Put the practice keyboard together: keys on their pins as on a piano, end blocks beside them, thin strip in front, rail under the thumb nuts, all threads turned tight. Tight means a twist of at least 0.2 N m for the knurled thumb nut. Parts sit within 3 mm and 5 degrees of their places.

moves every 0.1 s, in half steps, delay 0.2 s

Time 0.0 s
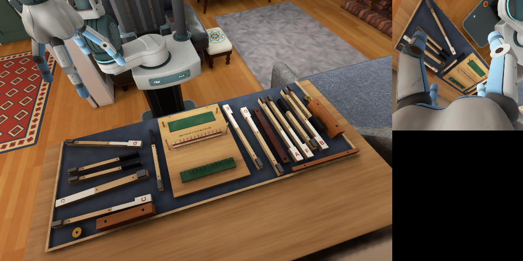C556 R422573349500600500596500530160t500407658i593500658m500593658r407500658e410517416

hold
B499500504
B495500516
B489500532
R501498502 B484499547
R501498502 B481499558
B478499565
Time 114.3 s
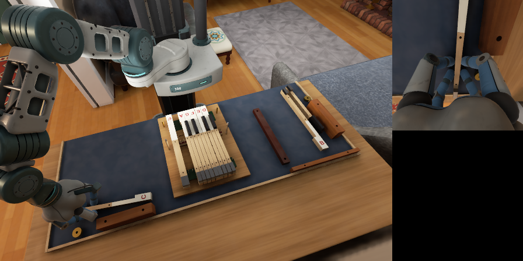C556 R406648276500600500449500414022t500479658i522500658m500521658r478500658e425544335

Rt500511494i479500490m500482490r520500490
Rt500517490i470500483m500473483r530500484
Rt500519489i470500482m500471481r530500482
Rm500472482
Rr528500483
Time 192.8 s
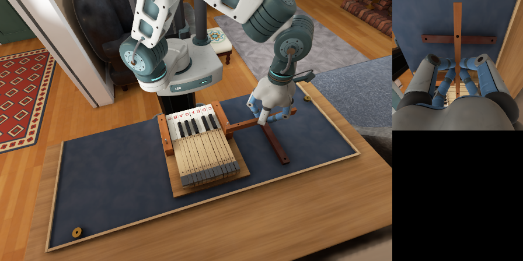C556 R545621342501600500451500413016t500483656i518500656m500518656r483500656e487526365

R378498560
R378496560
R378496560
R382498559
R388498557
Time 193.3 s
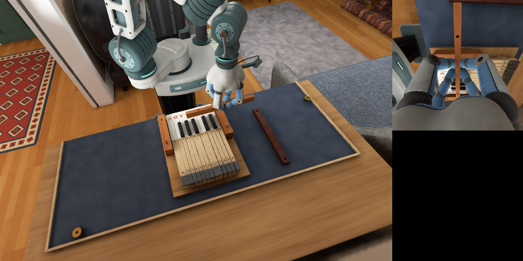C556 R513620357501600500451500413016t500483656i518500656m500518656r483500656e458518378

R401508550e416500556
R420524539e448500553
R446542526e489500536
R472554513e521500516
R491552505e535502501
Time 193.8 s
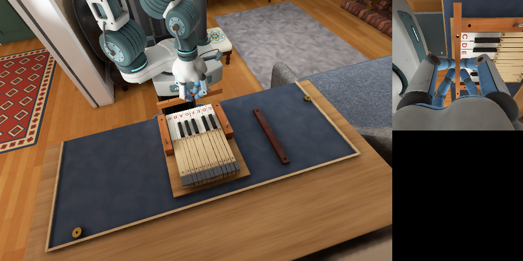C556 R488623370501600500451500413016t500483656i518500656m500518656r483500656e434516393

R498536501
R500520500
hold
Rt500516492
hold
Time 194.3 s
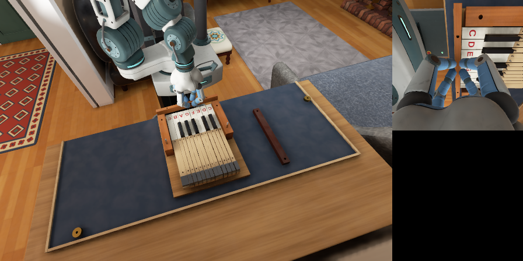C556 R486633371500600501451501413015t500483656i517500656m500518656r483500656e440517394

hold
hold
R498500501497500500500
R498500504493500501500
R497502505487500500500e496500517
R498506504484500500500
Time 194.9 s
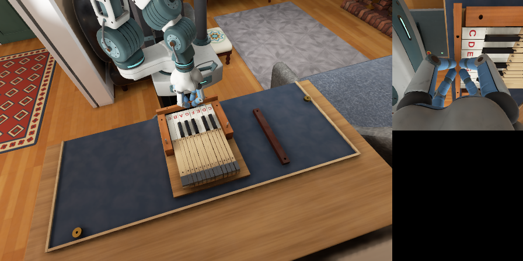C556 R486633371501600500451500413015t500483656i517500656m500518656r483500656e439517394

R500508503487500500500
R502510499
R500510500
R500510500
R500510500
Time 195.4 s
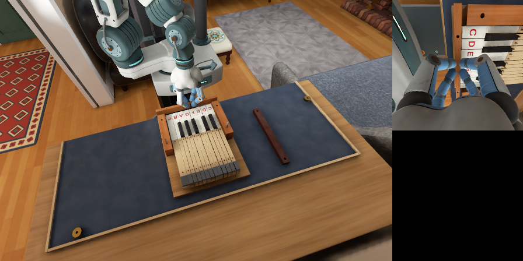C556 R485635371500600490451491413015t500483656i517500656m500518656r483500656e440517396

R500510500
R500510500
R500510500
R500508500
hold
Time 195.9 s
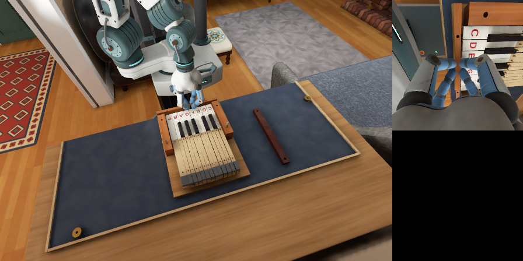C556 R485637371500600490451491413015t500483656i517500656m500518656r483500656e442517395

R500502500
hold
R500500500498500501500
hold
Rt500515492i473500483m501474484
Rt500512494i479500488m501480488r520500488
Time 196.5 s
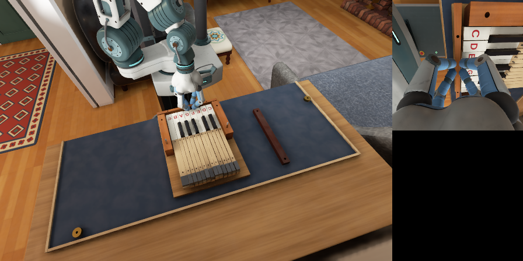C556 R485639371500599490451491413015t500483656i517500656m500518656r483500656e443517395

Rt500504499i493500497m500493497r507500497
Rt500499500i501500500m500501500r499500500
Rt500497500i503500500m500503500r497500500
Rt500495500i504500500m500504500r496500500
hold
Rm500502500r498500500
hold
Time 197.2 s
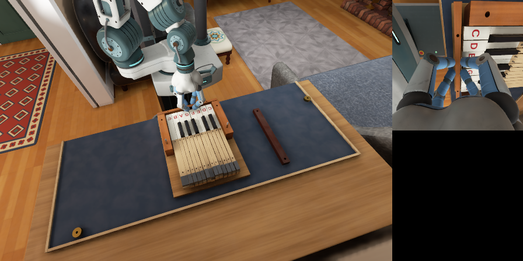C556 R485639371500599490451491413024t500479657i522500657m500522656r479500657e443517395

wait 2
R500486500502500499500
R502468499503498500500
R513450497506490500500
R532444491507480502500t500494500i507500500m500506500r493500500
R557462483510466502500t500489501i512500501m500511501r488500501
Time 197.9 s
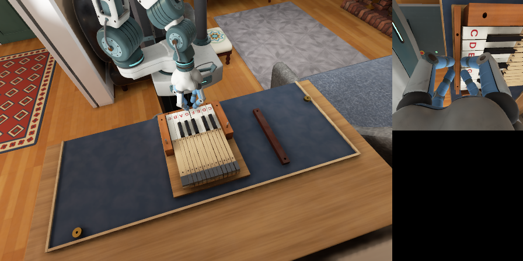C556 R485635371500600490451492413026t500477657i522500657m500523657r478500657e440517395

R580486476511452504500t500489501
R599504471510440502500
R607508469507434502500i503500500m500503500r497500500
R610508469503432500500m500502500
R612510470502432499500
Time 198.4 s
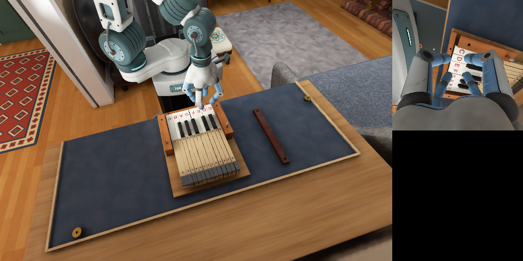C556 R501628367500600499484499401048t500466658i533500658m500533657r467500658e449518387

R612510470500432497500
R612510470499432498500
R610510469499430498500
R609510470499432498500
R600510472499438498500
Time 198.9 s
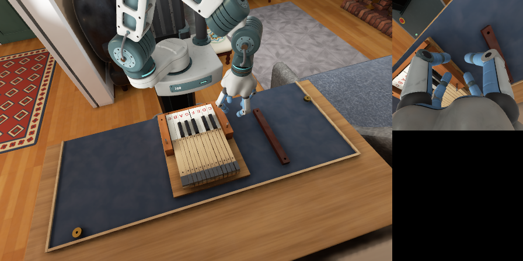C556 R530630359499600501544501410050t500465658i534500658m500535658r466500658e474523375

R588514477499446498500
R564528482499460498500
R541542489499474498500
R519540494499488498500
R506528498499496498500
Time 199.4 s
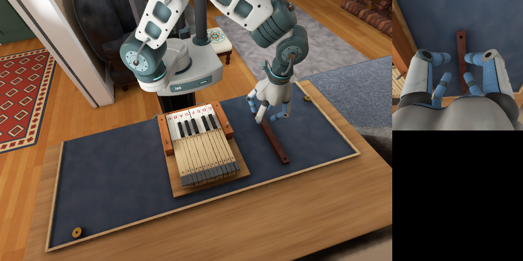C556 R554635353499600501583501444050t500465658i534500658m500535658r466500658e496531368

R502514499
hold
hold
hold
R497498500
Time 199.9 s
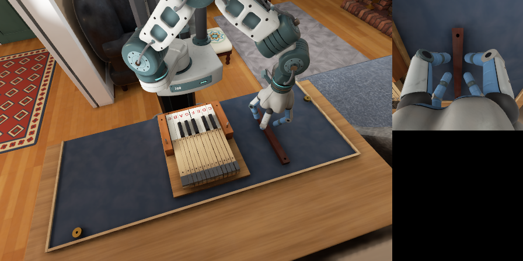C556 R557641352499600500586500449050t500465658i534500658m500535658r466500658e500534367

hold
hold
hold
R500512500
R502524499
R502530499
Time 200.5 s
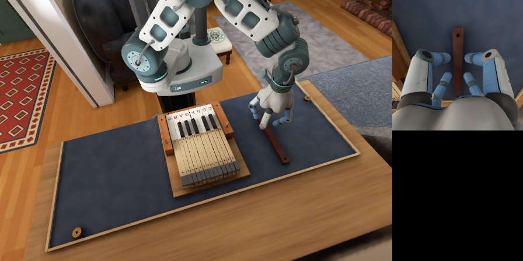C556 R557641352500600500586500449050t500465658i534500658m500535658r466500658e500534367

R499528498t500505500i495500500m500495500r505500500
R497520500
R498512501t500505500i495500500m500495500r505500500
R500506500t500505500i495500500m500495500r505500500
Rt500505500i495500500m500495500r505500500
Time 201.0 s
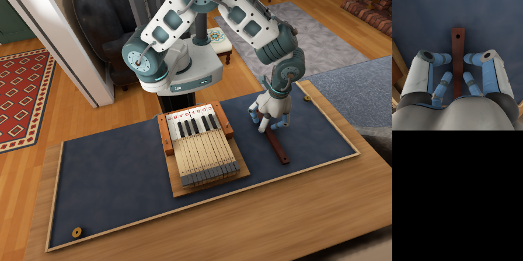C556 R557647352500600500586500449044t500469658i531500658m500532658r469500658e503537366

Rt500500499i499500500m500499500r502500500
Rt500507496i489500495m500489495r511500495
Rt500515493i477500489m500478489r522500489
Rt500520491i470500484m500470484r530500484
hold
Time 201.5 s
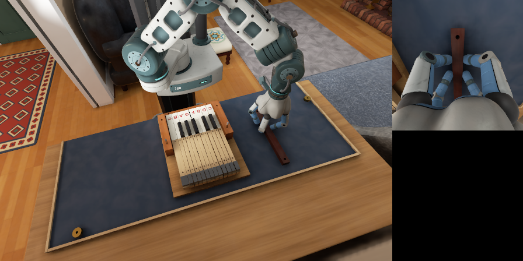C556 R557648352500600500586500449037t500472657i528500658m500528658r472500658e503537366

R500492500r528500485
R500478500
R497456500500502500500e477488507
R494434500500504500500
R479426494500516500500
R457440490500536500500
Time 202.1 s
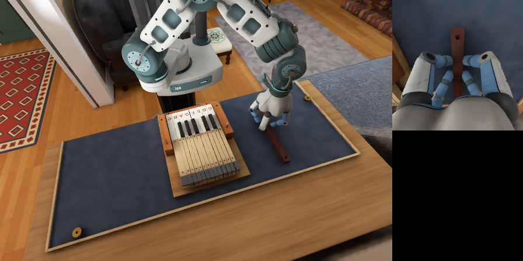C556 R557644352500600500586501448033t500474656i526500657m500526657r474500657e501536366

R435454482500554500500
R418458478500568500500
R411460476500574500500
R408460476500576500500
R407462474501576502500
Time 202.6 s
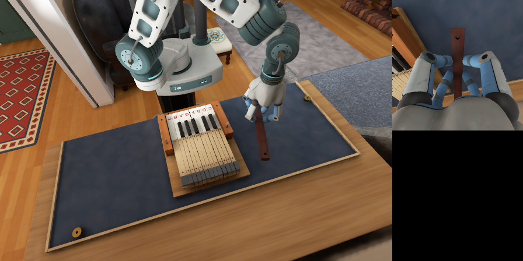C556 R544629348500600500562500421033t500474656i526500657m500526657r474500657e485527368

R407462474501576502500
R408464476501574502500
R412466478500572500500
R422474480500566500500
R433488481501556502500
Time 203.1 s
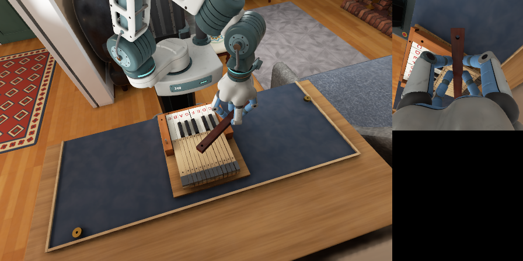C556 R520619342501600500498500400033t500474656i526500657m500526657r474500657e464520373

R447510485501542502500
R465534490500530503500
R480542496498516501500
R493536498498506501500
R497520500
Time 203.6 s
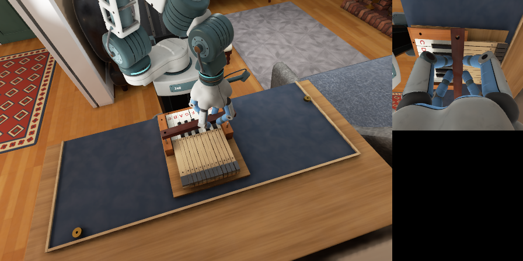C556 R504618337501600500454501411033t500474656i526500657m500526657r474500657e454519376

R500508500
hold
hold
hold
hold
R500500500
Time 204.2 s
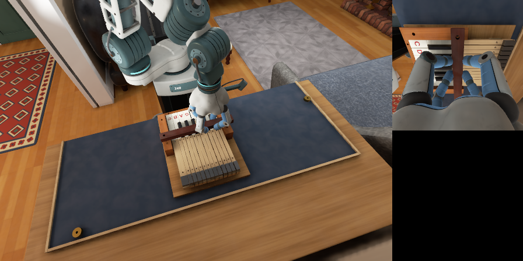C556 R503624337500600500451500413033t500474656i526500657m500526657r474500657e456519375

R500502500
R498506501
R498508501
R500510500t500517493i471500484m501472485e500508503
R500510500
R500510500
R502506499500498500500
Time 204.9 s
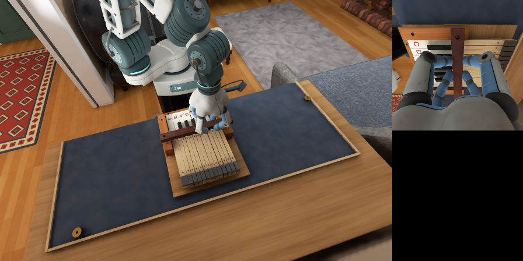C556 R503625337500600500451500413033t500474656i526500657m500526657r474500657e456520375

R502504499
R498502501502504499500
R498504501
R499504498500498500500
R502504499
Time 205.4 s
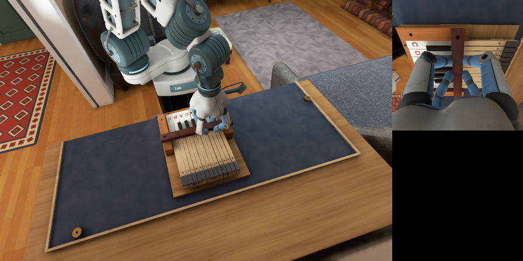C556 R503627337500600500451500413033t500474657i526500657m500526657r474500657e457521374

R501504502500502500500
hold
R498504501500500500500
R500504500
R502504499
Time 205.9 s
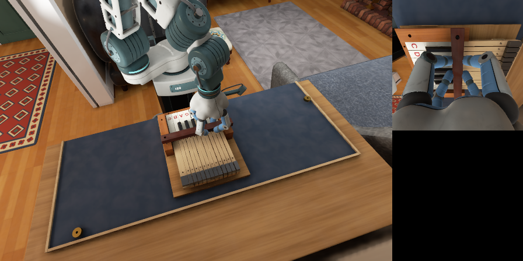C556 R503628337500600500450500413033t500474657i526500657m500526657r474500657e457521374

R502502499
hold
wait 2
R500502500
R500506500
R500510500
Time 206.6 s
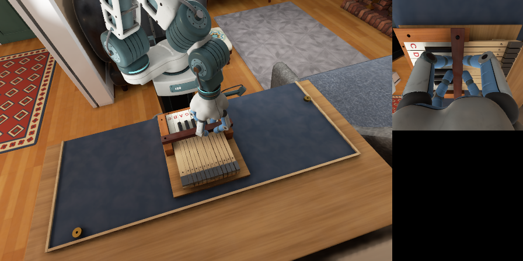C556 R503629337500600500451500413033t500474657i526500657m500526657r474500657e458521374

R500512500
R500510500
R500510500
R500508500
hold
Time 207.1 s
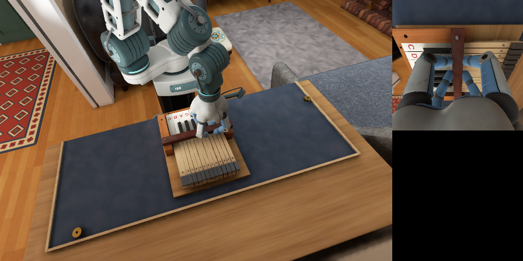C556 R503631337500600500451500413033t500474657i526500657m500526657r474500657e459522373

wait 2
R500500500t500508496i485500493m501486493r515500493
R500502500t500499500i499500500m500501500r501500500
Rt500498500i502500500m500502500r498500500
Rt500496500i504500500m500504500r496500500
Rt500494500i506500500m500506500r493500500
Rt500493500i507500500m500507500r493500500
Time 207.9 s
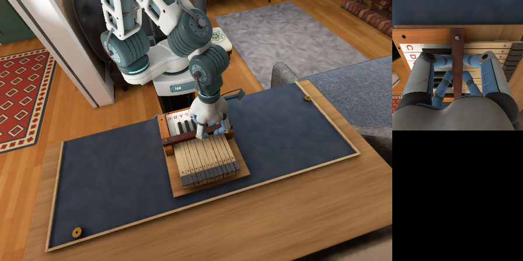C556 R503633337500600500451500413037t500473657i528500657m500528657r473500657e459522372

Ri505500500m500505500
R500492500i502500500m500502500r498500500
R500478500t500500501
R495458497
R488438492
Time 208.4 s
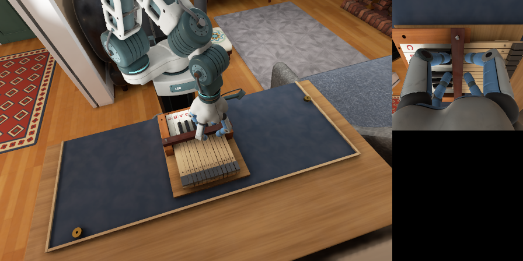C556 R503632337500600500451500413052t500465657i535500657m500535657r465500657e459522373

R472438479t500505500i495500500m500496500r504500500
R450460464
R428488446t500506499r504500500
R407506432t500504500i495500500m500496501r504500500
R394514422t500503500r504500500
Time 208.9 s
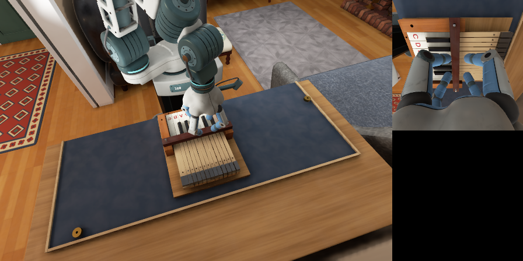C556 R497620333500600500451500413045t500469658i532500657m500533657r468500657e452519377

R389516419m500496500
R389518419t500504499i494500498m500494498r506500498
R391518419t500501500i499500500m500499500r501500500
R391518419m500499500e469526455
R389516419t500498501i502500501e466532451
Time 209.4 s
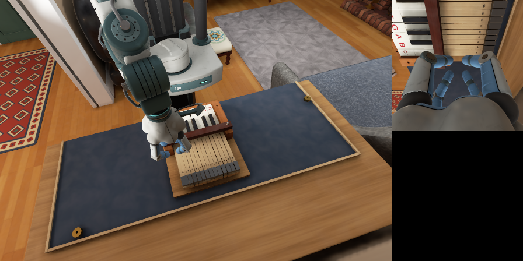C556 R471623314500600501451501413035t500473657i527500657m500528657r473500657e445521370

R387516420
R390518418t500499500
R393518418
R391518419
R391518419
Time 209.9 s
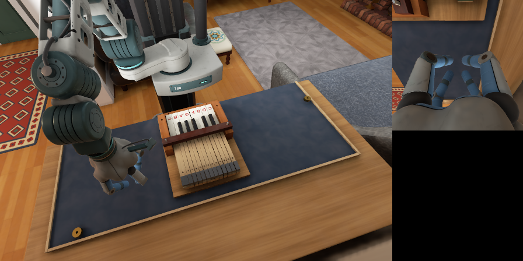C556 R442627293501600501451501413035t500473658i526500657m500527657r473500657e436529356

R392518416
R398518421e459574437
R408518429
R428526443
R452538459
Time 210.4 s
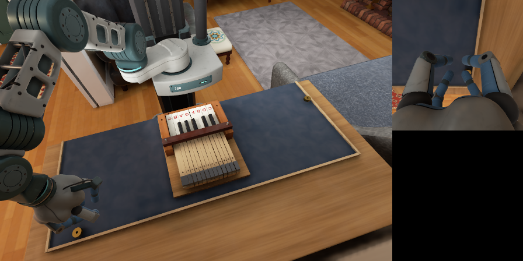C556 R413632272501600501451501413035t500473657i527500657m500527657r473500657e426544339

R478542477
R492534488
R502520496
hold
hold
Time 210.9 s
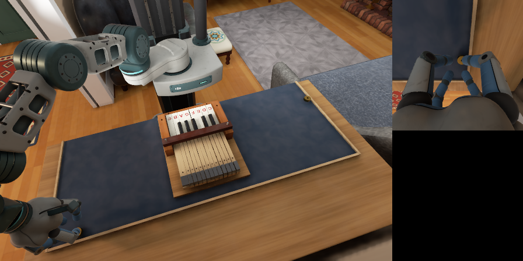C556 R401640263500600501451501413035t500473657i527500657m500527657r473500657e421558330

hold
hold
R500500500
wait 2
R502502499
R502504499
R503506497
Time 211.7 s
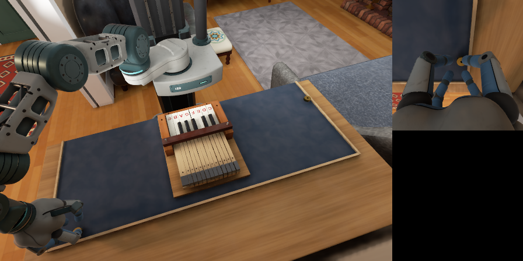C556 R402641263500600500451500413035t500473657i527500657m500527657r473500657e421558330

R502508499
R500510500
R501510502
R500510500
R500510500
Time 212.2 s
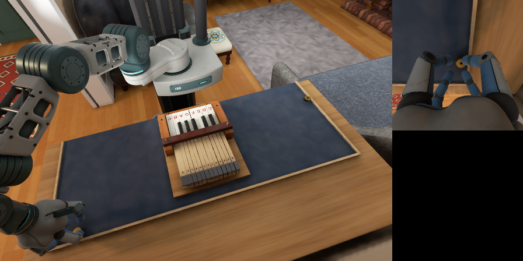C556 R402643263500600500451500413035t500473657i527500657m500527657r473500657e422559329

R500510500
R500510500
R500510500
R500512500
hold
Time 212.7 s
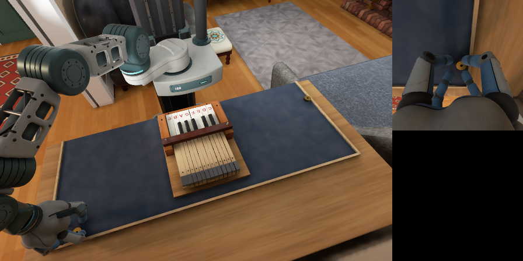C556 R402646263500600500451500413035t500473657i527500657m500527657r473500657e421560329

R500504500
R500502503
R500500506
R498500510
R496500511
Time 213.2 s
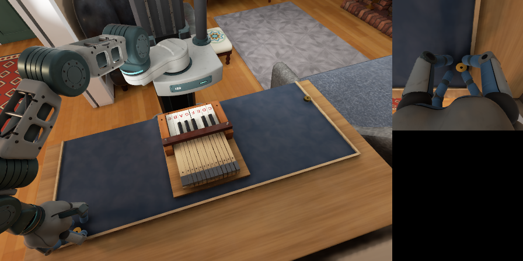C556 R402648263500600500451500413035t500473657i527500657m500527657r473500657e421561329

R496500511
R498500510
R498500507
R498500504
R500500500
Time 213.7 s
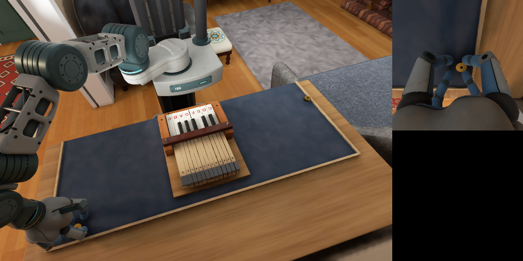C556 R401648265500600500451500413035t500473657i527500657m500527657r473500657e421559330

R502502496m500500501
R502502493
R502502493
R503502492m500500499
R503502492m500500499
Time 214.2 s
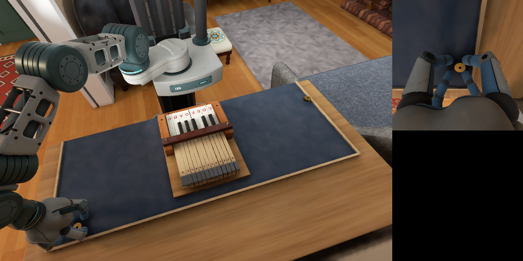C556 R401648265500600500451500413035t500473657i527500657m500527658r473500657e421559330

R502502493
hold
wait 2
Rt500505500i495500500m500496500r504500500
hold
Rt500505500i495500500m500496500r504500500
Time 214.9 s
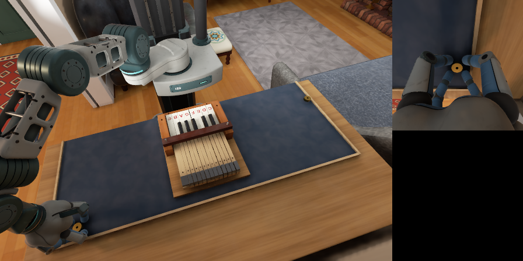C556 R402648263500600500451500413035t500473657i527500657m500527657r473500657e421560329

Rt500505500i495500500m500496500r504500500
Rt500505500i495500500m500496500r504500500
Rt500505500i495500500m500496500r504500500
Rt500501499i498500499m500499499r501500499
Rt500508495i488500493m500488494r512500494
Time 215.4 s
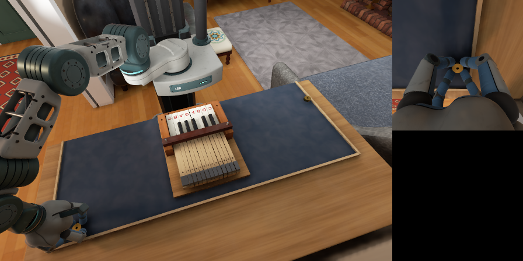C556 R402648263500600500451500413023t500480658i520500658m500522657r478500657e421560329

Rt500515491i477500486m500477487r523500487
Rt500520489i471500482m500471483r529500483
Rt500518490i473500483
hold
hold
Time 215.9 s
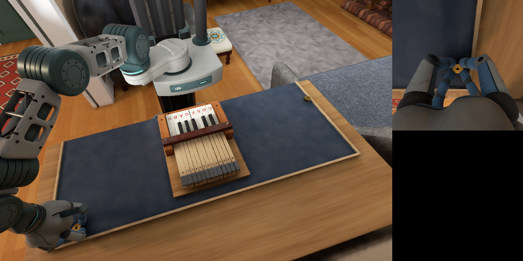C556 R402648263500600500451500413019t500482656i518500657m500520657r480500657e421560329

hold
R500486500
R503470503500496500500
R509454511500484500500
R520448520500468500500
R533454532500446500500e507456542
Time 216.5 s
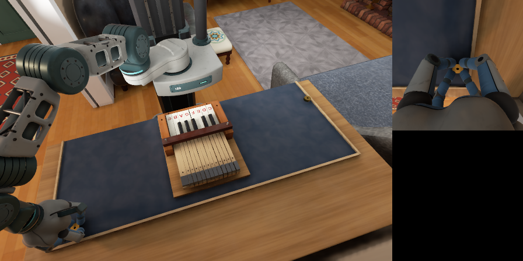C556 R402646264500600500452500412019t500482656i518500656m500520657r480500657e421559330

R546466545500426500500
R553472552502414499500
R555472553502410499500
R557472554502408499500
R555472555502408499500
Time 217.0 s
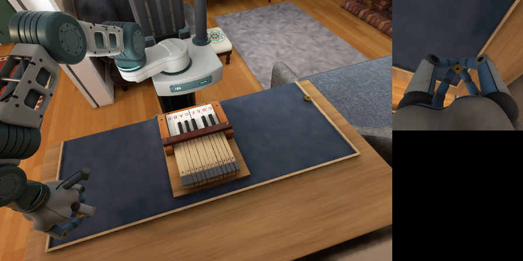C556 R411635273500600500502500400019t500482656i518500656m500520657r480500657e424547340

R555472555502410499500
R555474553500410500500
R554472554500408500500
R555472555503408500500e516474552
R557472554503410500500
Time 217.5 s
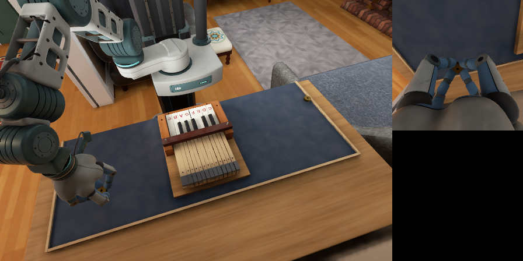C556 R426628287500600500574500433019t500482656i518500656m500520657r480500657e429535354

R555474553502410499500
R555474553500408500500
R555472555500408500500
R555472555503410500500
R554472554503410500500
